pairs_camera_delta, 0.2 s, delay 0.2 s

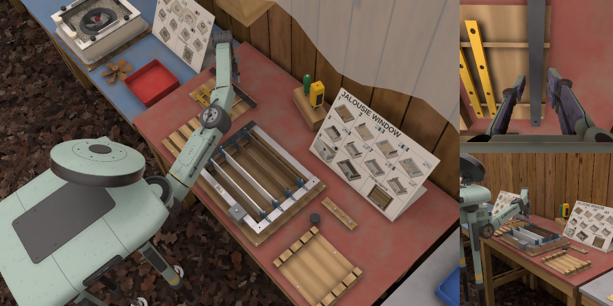R 6 -321 1931, 12 52 84, 76 -59 26, 39. Base. Camera 1520, -12 -52 -85

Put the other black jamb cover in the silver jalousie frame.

position x=+2 y=+12 z=+18
